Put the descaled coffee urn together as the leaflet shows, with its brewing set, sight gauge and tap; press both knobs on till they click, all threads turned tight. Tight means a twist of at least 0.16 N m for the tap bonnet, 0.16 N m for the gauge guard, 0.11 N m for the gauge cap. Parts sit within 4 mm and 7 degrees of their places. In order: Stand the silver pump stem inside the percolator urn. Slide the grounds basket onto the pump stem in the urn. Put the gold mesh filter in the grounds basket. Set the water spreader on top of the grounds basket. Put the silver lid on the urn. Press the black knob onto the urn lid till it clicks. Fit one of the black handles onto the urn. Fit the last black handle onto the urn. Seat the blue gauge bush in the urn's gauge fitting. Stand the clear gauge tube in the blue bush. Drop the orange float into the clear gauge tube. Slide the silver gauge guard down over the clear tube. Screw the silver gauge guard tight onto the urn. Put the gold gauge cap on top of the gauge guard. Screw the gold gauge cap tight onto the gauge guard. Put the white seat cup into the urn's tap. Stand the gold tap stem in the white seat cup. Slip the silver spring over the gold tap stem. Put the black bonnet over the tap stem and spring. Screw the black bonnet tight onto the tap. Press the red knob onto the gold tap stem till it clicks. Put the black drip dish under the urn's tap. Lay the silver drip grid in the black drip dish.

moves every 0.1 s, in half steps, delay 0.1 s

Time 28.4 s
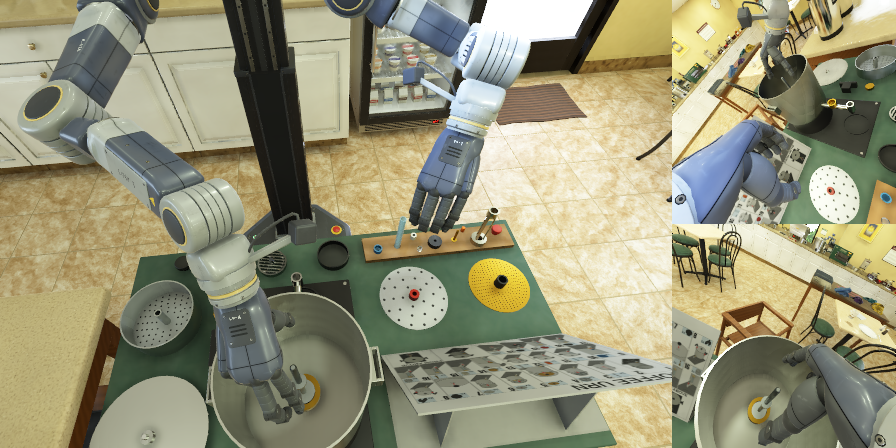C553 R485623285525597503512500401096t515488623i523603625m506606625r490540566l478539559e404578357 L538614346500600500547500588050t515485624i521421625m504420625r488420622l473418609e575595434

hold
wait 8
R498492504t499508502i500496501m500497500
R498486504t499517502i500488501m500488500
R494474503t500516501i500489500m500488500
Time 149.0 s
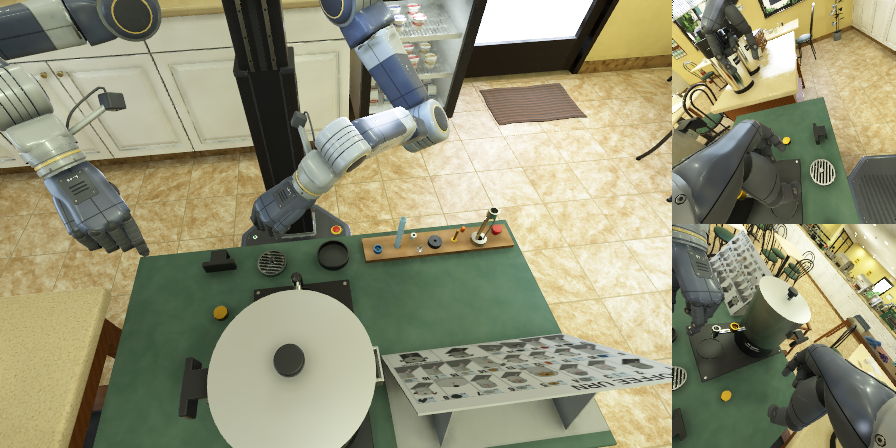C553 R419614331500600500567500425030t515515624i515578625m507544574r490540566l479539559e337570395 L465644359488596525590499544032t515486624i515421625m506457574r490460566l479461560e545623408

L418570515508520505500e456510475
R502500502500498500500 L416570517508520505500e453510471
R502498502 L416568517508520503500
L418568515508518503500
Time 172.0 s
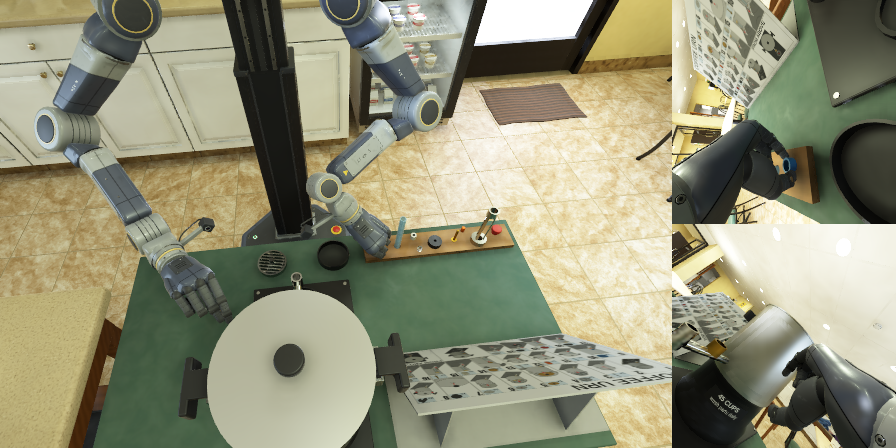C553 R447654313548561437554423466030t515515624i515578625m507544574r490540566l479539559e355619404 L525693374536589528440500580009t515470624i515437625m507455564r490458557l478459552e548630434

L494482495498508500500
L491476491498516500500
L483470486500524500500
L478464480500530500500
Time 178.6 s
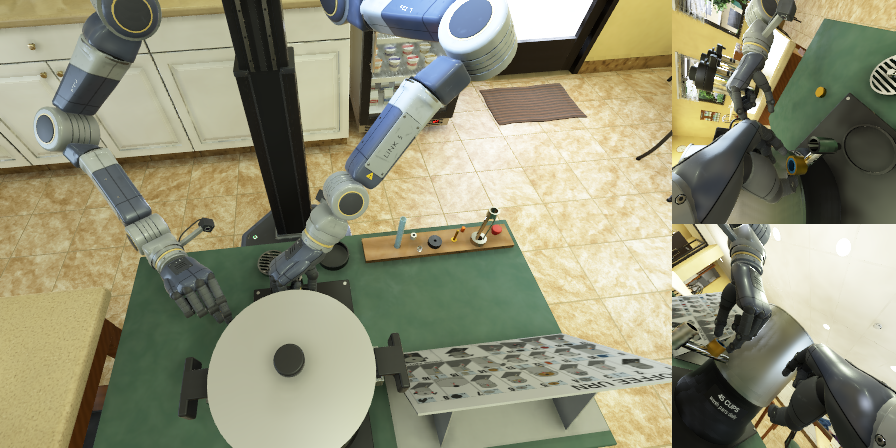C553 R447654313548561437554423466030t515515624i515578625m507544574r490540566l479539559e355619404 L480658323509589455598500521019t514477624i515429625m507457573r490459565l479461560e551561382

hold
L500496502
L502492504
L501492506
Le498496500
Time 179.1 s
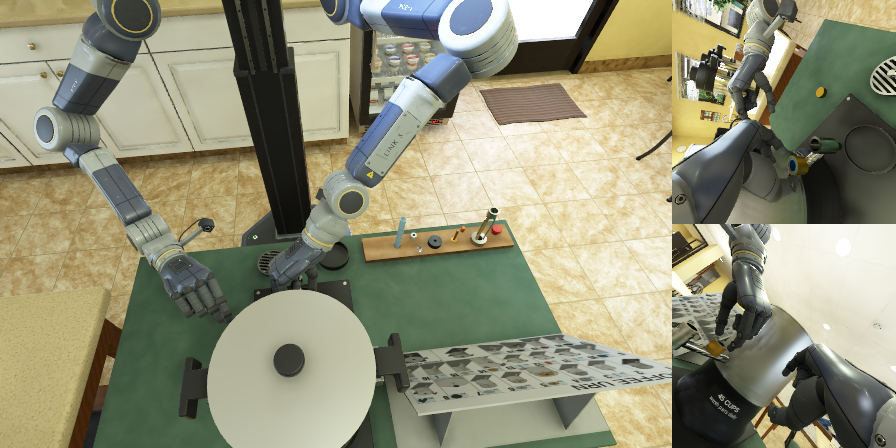C553 R447654313548561437554423466030t515515624i515578625m507544574r490540566l479539559e355619404 L481657324509589455598500521019t515477624i515429625m507457574r490460566l479461560e552560382

Le508514505
Le521534512
Le530552519
Le529562525
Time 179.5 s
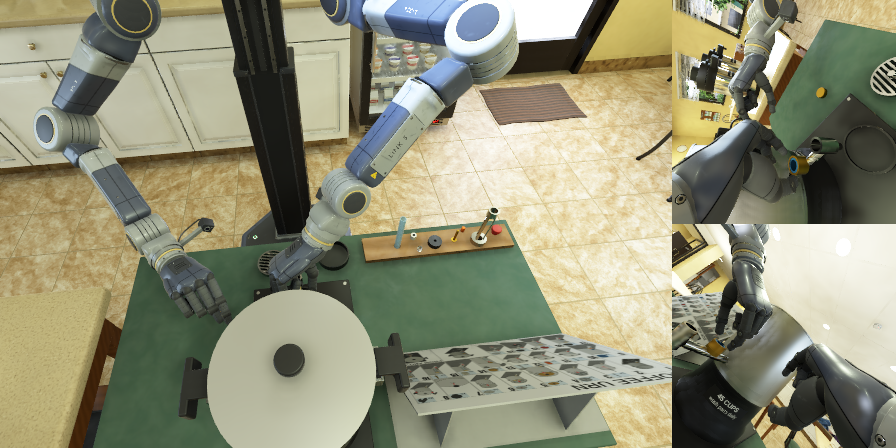C553 R447653313548561437554423466030t515515624i515578625m507544574r490540566l479539559e355619404 L480657324509589455598500521019t515477624i515429625m507457574r490460566l479461560e554564383

Le527570529
Le523576533
L500498502e516584536
Le508584537
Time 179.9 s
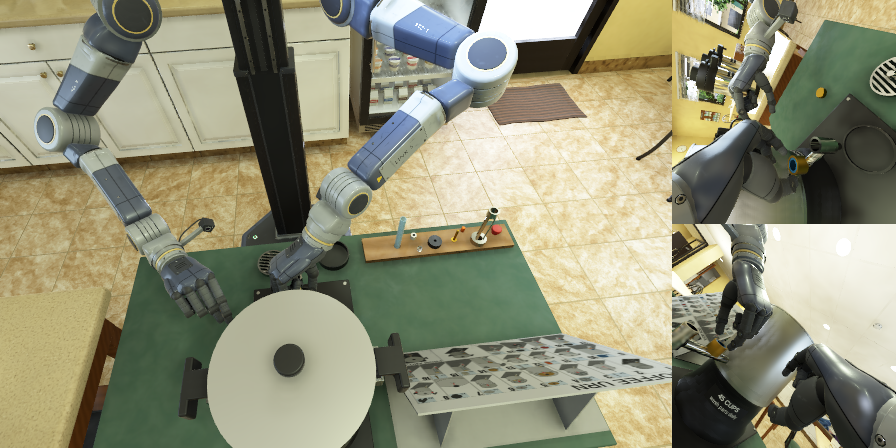C553 R447654313548561437554423466030t515515624i515578625m507544574r490540566l479539559e355619404 L480657324509589455598500520019t515477624i515429625m507457574r490460566l479461560e561583392

L500500502500500500500e498584536
L500500502e490584535
Le482582534
Lt501499500e476578534
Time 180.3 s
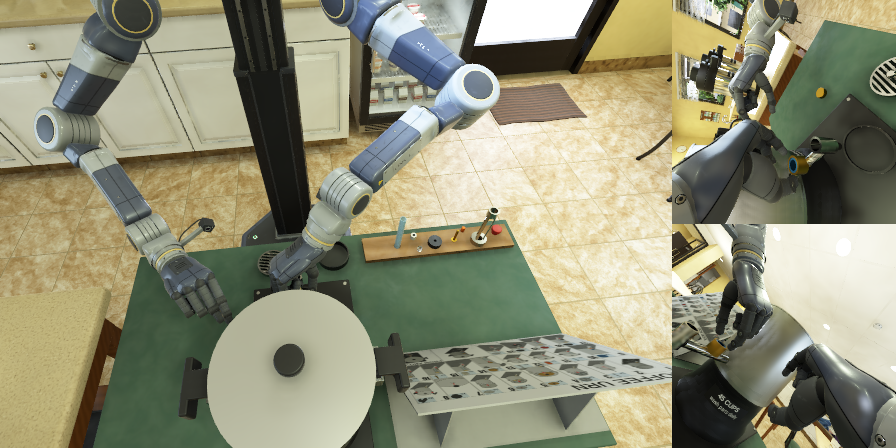C553 R447654313548561437554423466030t515515624i515578625m507544574r490540566l479539559e355619404 L480657324509589456598500520019t515477624i515429625m507457574r490460566l479461560e560602400

L507496507500502500500t501497500i500502500e479562532
L516492516500506500500t501493499i501507499m500500498r500500498l500500498e495534530
L529488527502512500500t500498500i500502500m500499500r500500501l501500500e515506530
L540488538502516500500t500495499i500505499m500500498r500500499l500500499e528494535
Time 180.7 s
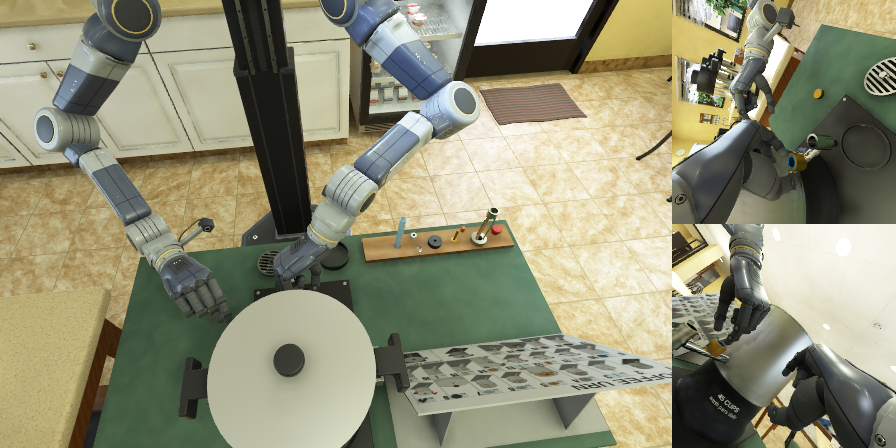C553 R447654313548561437554423466030t515515624i515578625m507544574r490540566l479539559e355619404 L484656327507590456599500515012t516472624i516433625m507457573r490460565l479461559e559610408

L553492550502522500500t499502500i499499500m499500501r500500501l500500501
L564498561504526500500
L573500568506530501500t500503501
L577502571506532499500
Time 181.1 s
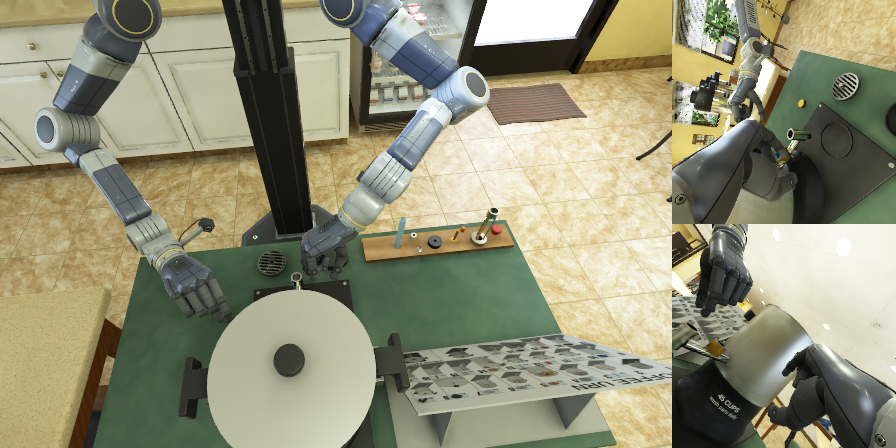C553 R447654313548561437554423466030t515515624i515578625m507544574r490540566l479539559e355619404 L497655339498590457600501496014t515474624i515432625m506457574r490460566l478461560e566609421

L579502571506534499500
L579502573506534499500e522482555
L581502573506532499500e521478550
L581504573506532497500e517478546
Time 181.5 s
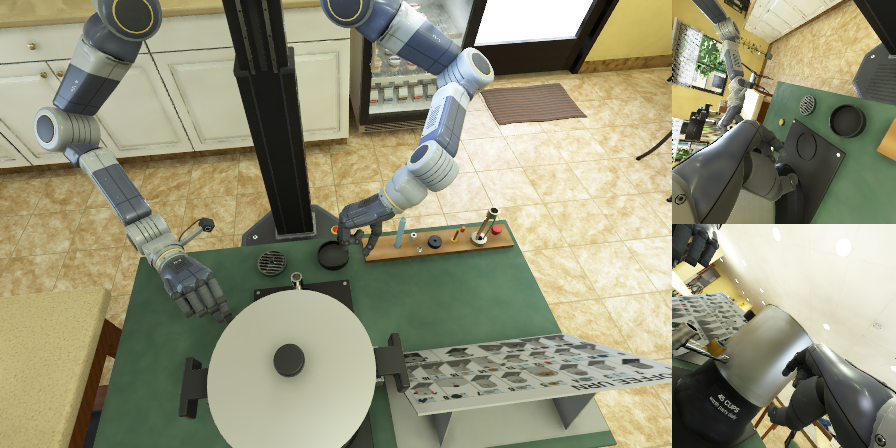C553 R447654313548561437554423466030t515515624i515578625m507544574r490540566l479539559e355619404 L514655355488592462596500472015t515474625i515432625m506457574r490460566l478461560e571607435

L579504573506534497500e516478538
L577504571506532497500e515476534
L570504564506528497500e513476528
L560504557504526496500e510478521
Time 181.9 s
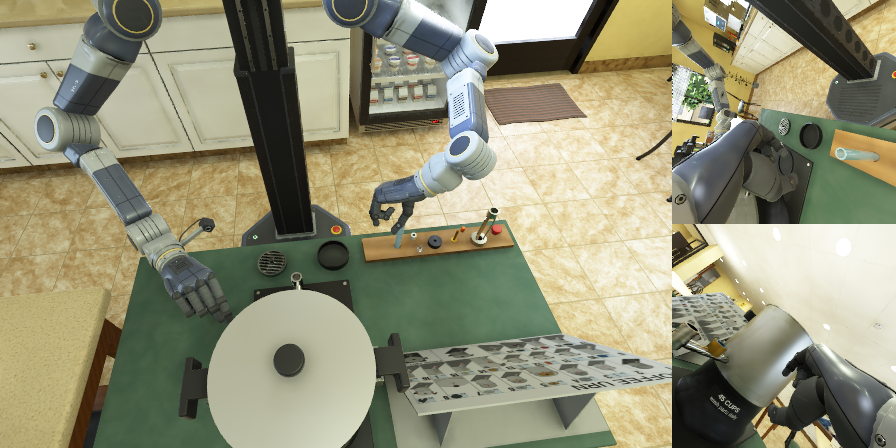C553 R447654313548561437554423466030t515515624i515578625m507544574r490540566l479539559e355619404 L529656369482593467588500452015t515474625i515432625m506457574r490460566l478461560e573603442

L549506545504522498500e508482517
L539508534504516498500
L526510525502510498500
L514510516502506498500
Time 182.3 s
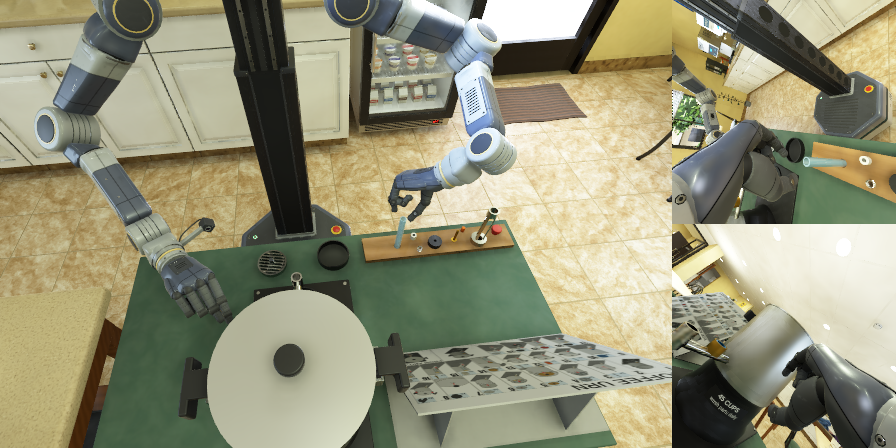C553 R447654313548561437554423466030t515515624i515578625m507544574r490540566l479539559e355619404 L539658378478594472580500439015t515474625i515432625m506457574r490460566l478461560e575600448

L507508509
L502506504
hold
hold
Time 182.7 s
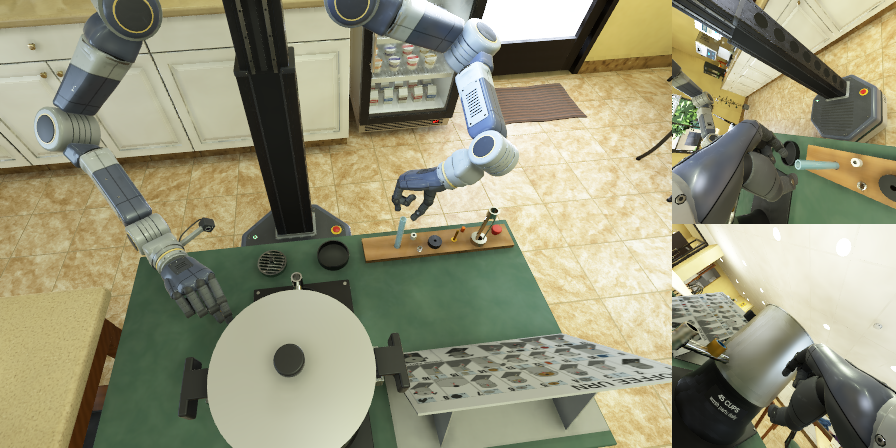C553 R447654313548561437554423466030t515515624i515578625m507544574r490540566l479539559e355619404 L540659379478594473579501439015t515474625i515432625m506457574r490460566l478461560e575600448

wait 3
L498498500
hold
L498498500
hold
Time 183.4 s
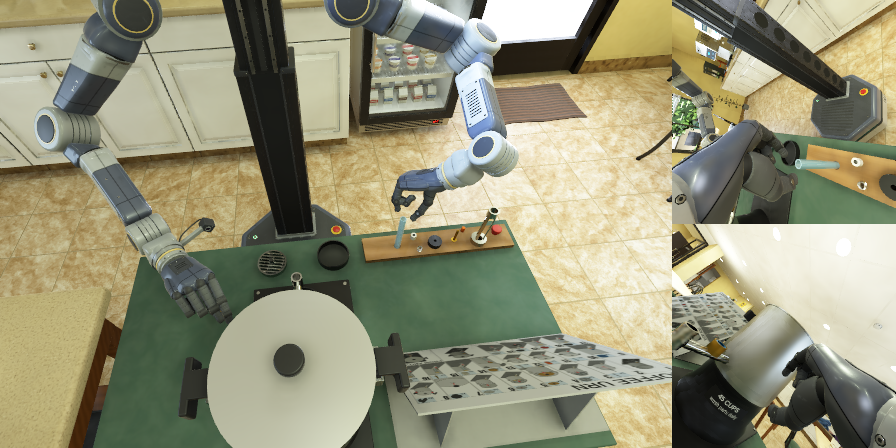C553 R447654313548561437554423466030t515515624i515578625m507544574r490540566l479539559e355619404 L540659379479594473579501439015t515474625i515432625m506457574r490460566l478461560e575600447

hold
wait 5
L500510504
L501522506498502498500
L501528506
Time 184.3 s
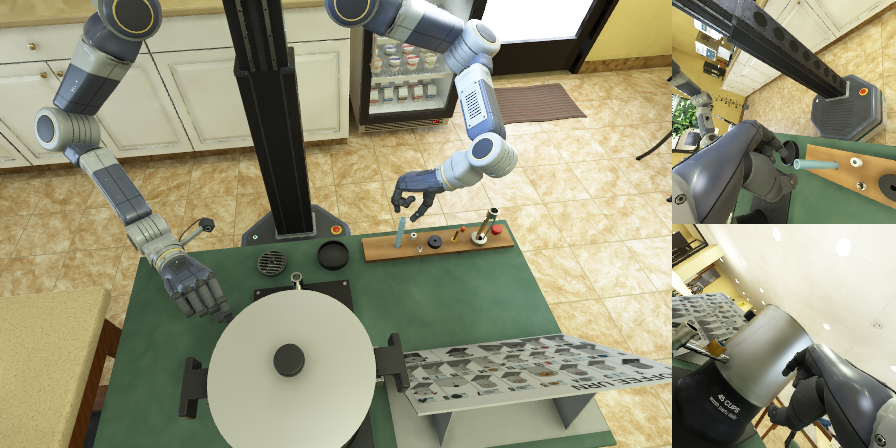C553 R447654313548561437554423466030t515515624i515578625m507544574r490540566l479539559e355619404 L540662379479594473579500438015t515474625i515432625m506457574r490460566l478461560e574601448

L500526504
L498522502
L500518502
L500512502
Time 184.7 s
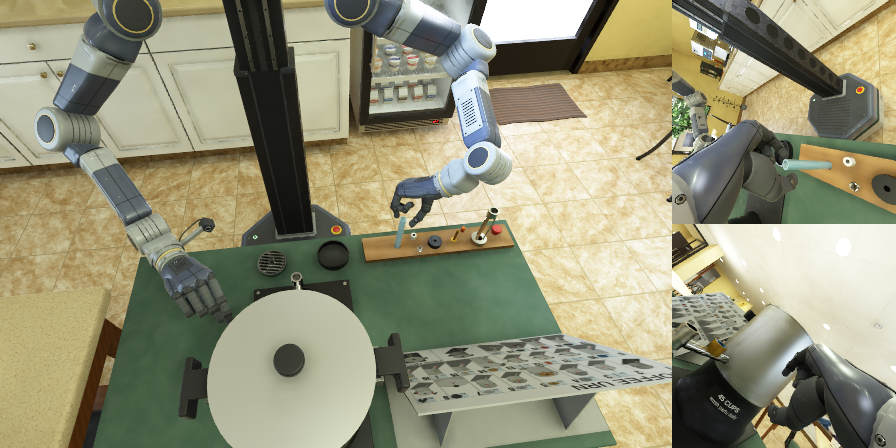C553 R447654313548561437554423466030t515515624i515578625m507544574r490540566l479539559e355619404 L540666379479594473578500438015t515474625i515432625m506457574r490460566l478461560e573603447

hold
hold
Lt500495500i500502501
Lt500494500i500503501
Lt500494500i500504500
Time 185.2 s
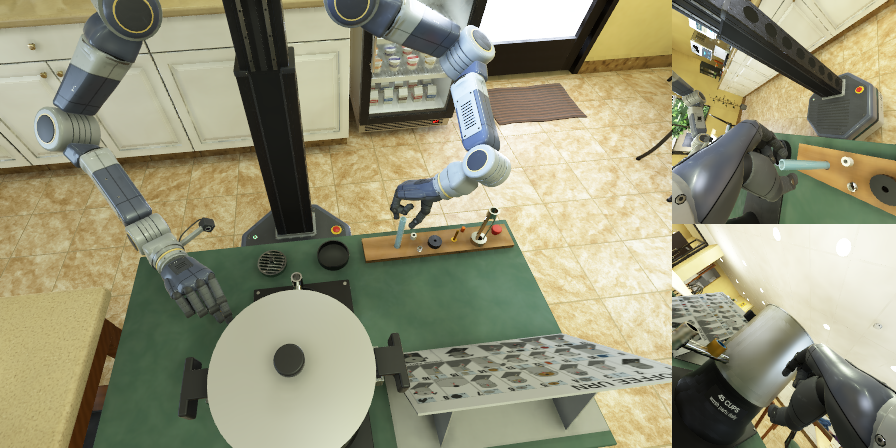C553 R447654313548561437554423466030t515515624i515578625m507544574r490540566l479539559e355619404 L540668379479594473578500438012t515472625i515433626m506457574r490460566l478461560e573603447

Lt500495500i501507500
Lt500495500i501507500
Lt499495500i500506500
Lt500498499i500503499
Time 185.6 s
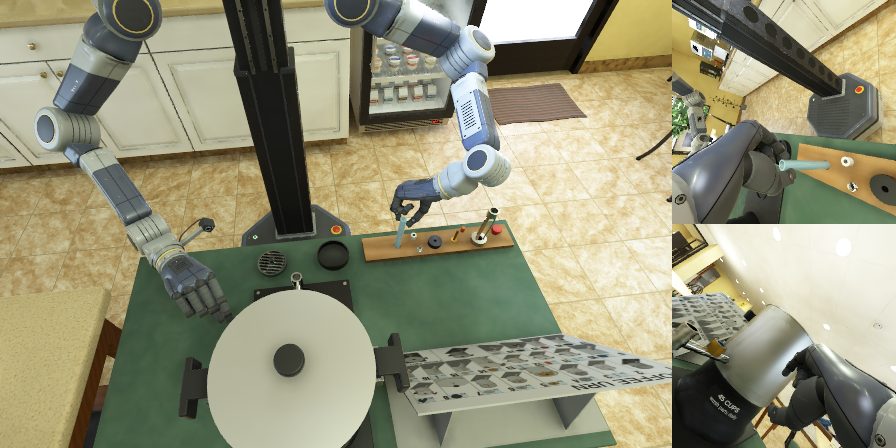C553 R447654313548561437554423466030t515515624i515578625m507544574r490540566l479539559e355619404 L540668379479594473578500438004t515467625i516438626m506457574r490460566l478461560e573603447

Lt501494498i501507498m500500499r500500499l501500499
Lt501492497i501508497m501500497r500500497l501500497
Lt501491497i501509497
Lm500500497r500500497l501500497
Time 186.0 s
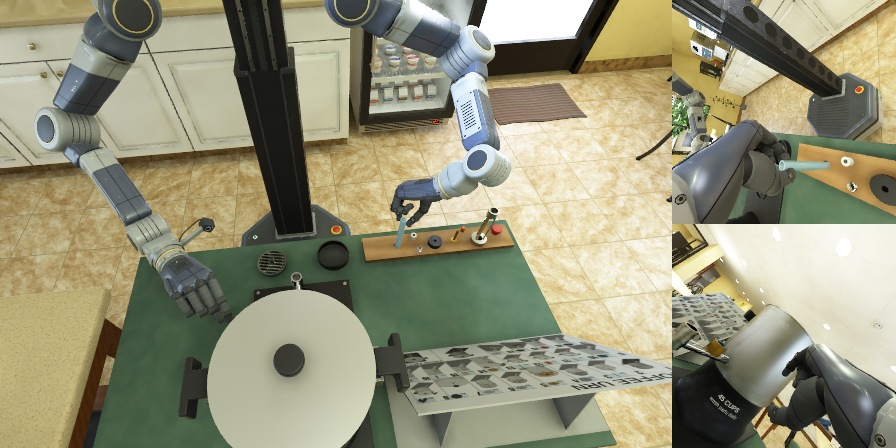C553 R447654313548561437554423466030t515515624i515578625m507544574r490540566l479539559e355619404 L540668379479594473578500438002t515466624i516441626m506457572r490460564l479461558e573603447

L498498502t501495499i501505499m500500497r500500497l500500498
Lt500496499m500500497l500499498
Lt500495499m500500497r500499498
L498494502r500499499
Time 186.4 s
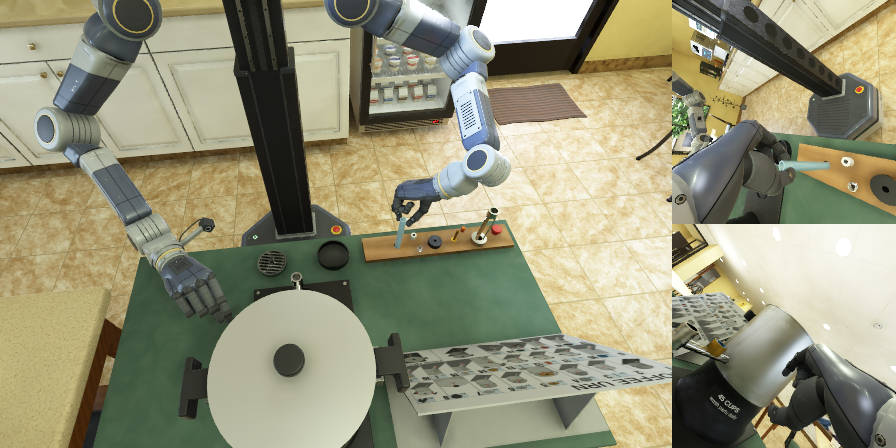C553 R447654313548561437554423466030t515515624i515578625m507544574r490540566l479539559e355619404 L540668379479594473578500438003t515466624i516440626m507456569r490460561l479460555e573603447

L496488500500498500500r500499500
L491482493500496500500e507490495
L481476486500494500500
L470470477500488500500
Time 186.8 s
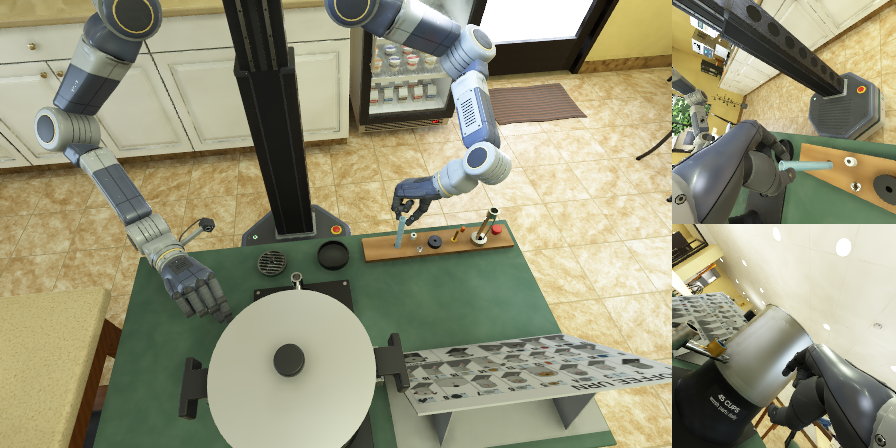C553 R448654313548561437554423466030t515515624i515578625m507544574r490540566l479539559e355619404 L539665379479594473579500439003t515466625i516440626m506456567r490459560l479460555e574602447

L461462468500484500500
L450458457500480500500
L441456447500476500500e502496464
L432456442498472500500e500496458
